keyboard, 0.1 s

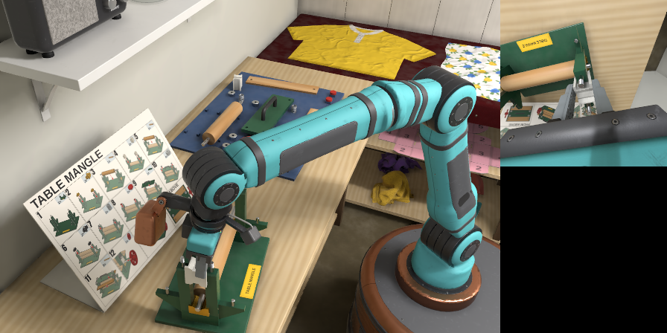R -82 742 648, -12 99 3, -21 0 -98, 29. Base. Camera 934, 1 61 79, 100 -1 0

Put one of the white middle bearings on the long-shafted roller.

> f7 i1 j4 x3
